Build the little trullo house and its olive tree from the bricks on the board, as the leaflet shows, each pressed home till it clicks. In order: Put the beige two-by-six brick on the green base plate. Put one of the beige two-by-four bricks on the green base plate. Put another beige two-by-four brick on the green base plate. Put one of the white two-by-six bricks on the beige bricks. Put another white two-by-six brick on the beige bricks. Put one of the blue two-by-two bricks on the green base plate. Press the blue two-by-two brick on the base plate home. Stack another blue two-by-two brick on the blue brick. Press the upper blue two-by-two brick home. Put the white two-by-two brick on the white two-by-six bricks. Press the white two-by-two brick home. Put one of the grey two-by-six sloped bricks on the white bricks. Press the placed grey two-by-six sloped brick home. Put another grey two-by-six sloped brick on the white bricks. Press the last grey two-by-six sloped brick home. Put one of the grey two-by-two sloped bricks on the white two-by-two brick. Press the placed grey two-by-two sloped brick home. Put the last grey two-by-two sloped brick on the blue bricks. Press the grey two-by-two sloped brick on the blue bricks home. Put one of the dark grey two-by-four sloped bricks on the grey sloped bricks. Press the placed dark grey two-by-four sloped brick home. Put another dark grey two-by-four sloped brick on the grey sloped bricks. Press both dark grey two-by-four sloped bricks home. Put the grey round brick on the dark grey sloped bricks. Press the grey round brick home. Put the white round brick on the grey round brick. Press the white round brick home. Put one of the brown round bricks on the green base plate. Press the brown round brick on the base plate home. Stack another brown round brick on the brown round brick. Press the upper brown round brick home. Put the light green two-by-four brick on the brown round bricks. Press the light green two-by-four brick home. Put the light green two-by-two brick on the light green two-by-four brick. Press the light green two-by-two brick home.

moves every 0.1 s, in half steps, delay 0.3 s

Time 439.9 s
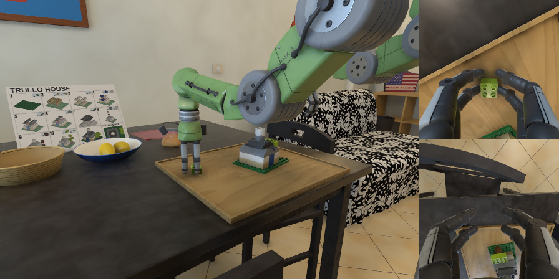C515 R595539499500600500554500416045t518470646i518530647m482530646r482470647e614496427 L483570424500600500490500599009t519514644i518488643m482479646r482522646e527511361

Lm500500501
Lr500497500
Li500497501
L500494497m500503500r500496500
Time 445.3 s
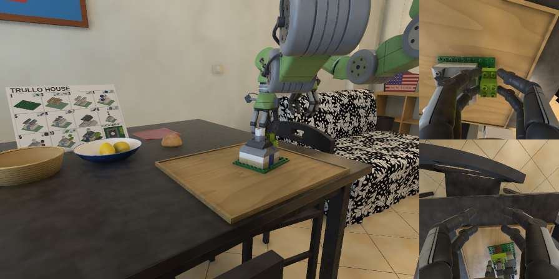C515 R595539499500600500554500416045t518470646i518530647m482530646r482470647e614496427 L548553463499600500571500570025t519521647i518480646m482479647r482521647e543499387

Lt500506500i500494500m500507496r500493497
Lt500509500i500491500m500503497r500497498
Lm500501497r500499498
Lm500500498r500500498
Lm500499499r500501499
Lm500498500r500502499
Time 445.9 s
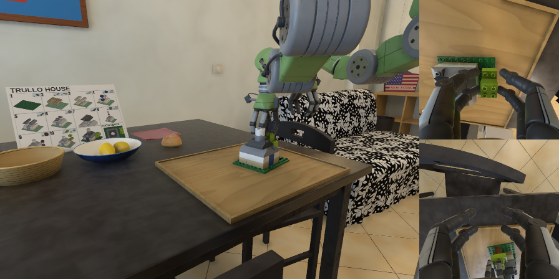C515 R595539500500600500554500416045t518470646i518530647m482530646r482470647e614496427 L548553463499600500571500571037t519527647i518474647m482478645r482522646e543499387

Lm500497501r500503500
L500496497m500495502r500504501
Lm500495502r500505502
hold
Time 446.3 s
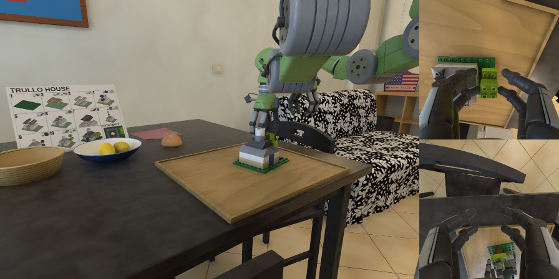C515 R595539499500600500554500416045t518470646i518530647m482530646r482470647e614496427 L548553463499600500571500571043t519530647i518471647m482476644r482524645e543499387

L500492497m500498501
L500482497
L500476497m500499500
L499472498
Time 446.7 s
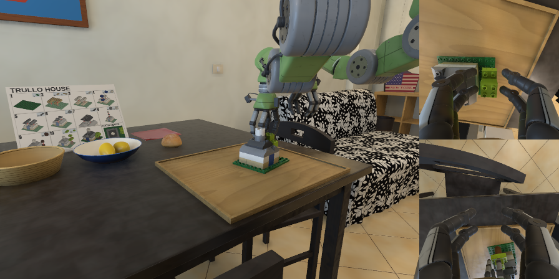C515 R595539500500600500554500416045t518470646i518530647m482530646r482470647e614496427 L548553463499600500571500571043t519530647i518471647m482472646r482529646e543499387

L499478498
L499488498
hold
L499498498500500497500
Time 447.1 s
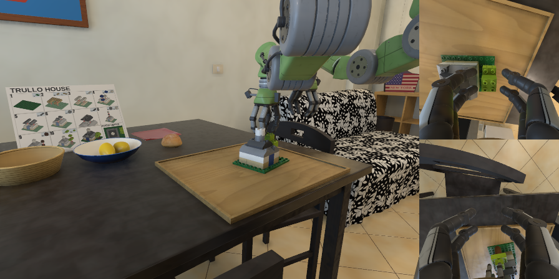C515 R595539499500600500554500416045t518470646i518530647m482530646r482470647e614496427 L548548463499600501571500571043t519530647i518471647m482471646r482529647e543497387

hold
hold
hold
Lt500481500i500510502m500510502r500490502
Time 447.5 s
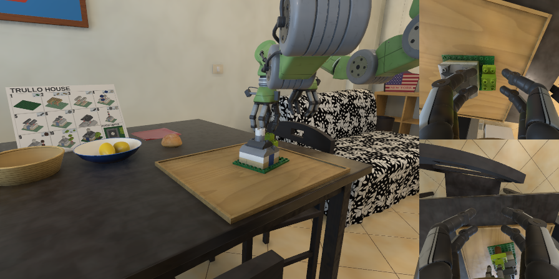C515 R595539500500600500554500416045t518470646i518530647m482530646r482470647e614496427 L548548464500600500571500571043t519530647i518471647m482471646r482529647e543497387

Li500509502m500509502r500491502
Lt500481500i500510502m500510502r500490502
Li500513499m500513499r500487499
Li500514498m500513498r500487498
Li500511498m500511498
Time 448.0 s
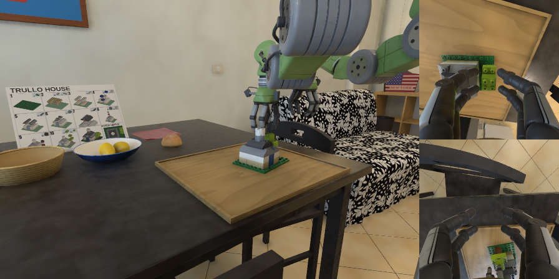C515 R595539499500600500554500416045t518470646i518530647m482530646r482470647e614496427 L548548464500600500571500571020t519514647i518477648m482477648r482522648e542497387

hold
hold
hold
L500504497
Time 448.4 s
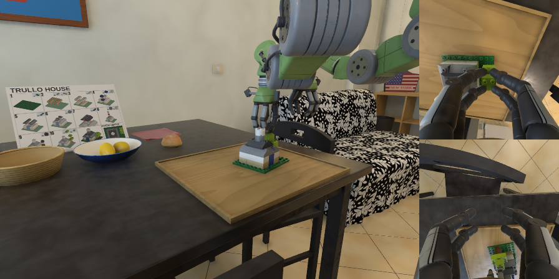C515 R595539499500600500554500416045t518470646i518530647m482530646r482470647e614496427 L548548464500600500571500571001t519508647i518491647m482490647r482510647e542497387

L500508497
L499510496
L499512496r500499500
L498520494m500499501
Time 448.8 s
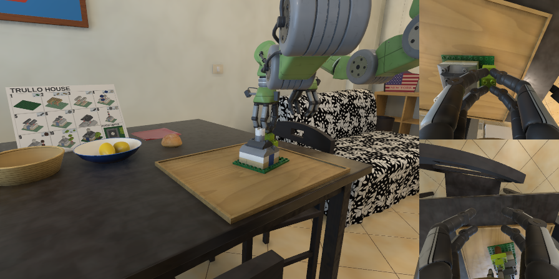C515 R595539499500600500554500416045t518470646i518530647m482530646r482470647e614496427 L548548464500600500571500571000t519508647i518492647m482492646r482508647e542497387

L496528493
L498530491m500497502r500501502
L498536488m500497503
L498538488m500496504r500502503
